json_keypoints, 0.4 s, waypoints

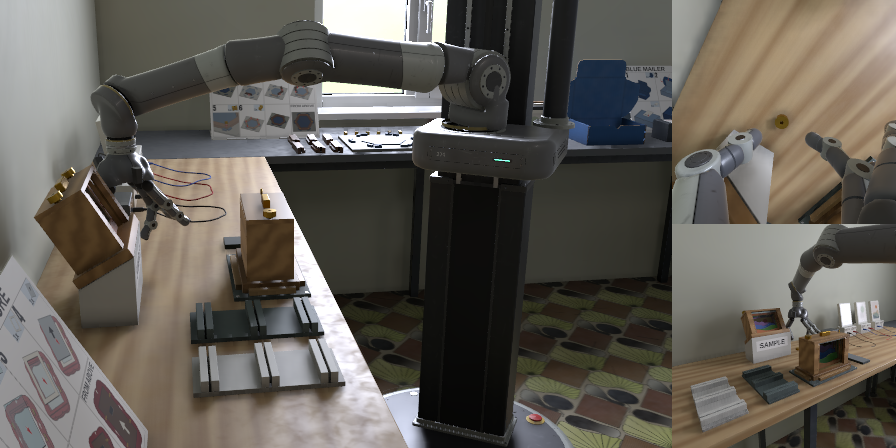R 422 -630 79, -1 1 -100, -92 40 2, 58, tips 0 -42 176, 30 125 157, 0 39 178, -30 122 159. Base. Camera 1735 383 596, -88 -36 -29, -39 92 2
{"arm": {"points": [423.2, -630.6, 199.4, 457.2, -645.0, 78.8, 385.9, -614.2, 80.0], "thumb": [0.0, -41.6, 175.8], "index": [30.3, 124.8, 156.8], "middle": [0.0, 39.3, 178.1], "ring": [-30.3, 121.9, 159.5]}, "base": [0.0, 0.0, 0.000]}

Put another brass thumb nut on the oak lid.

{"arm": {"points": [423.2, -630.5, 174.4, 452.4, -642.9, 53.9, 390.8, -616.3, 54.9], "thumb": [0.0, -36.6, 175.8], "index": [30.3, 124.6, 157.6], "middle": [0.0, 34.3, 178.1], "ring": [-30.3, 125.8, 155.7]}, "base": [0.1, 0.0, 0.000]}
